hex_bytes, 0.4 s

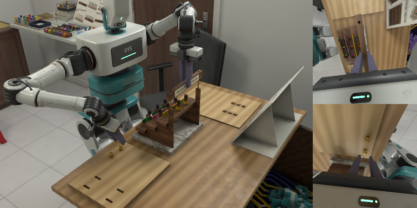R -187 850 1150, 27 89 37, -80 0 60, 32. L 105 631 1245, 0 100 0, 80 0 -60, 17. Base. Camera 922, -2 51 86, 100 3 0

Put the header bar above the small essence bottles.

800800800800800800BF57F9800854800800800FFF800800800
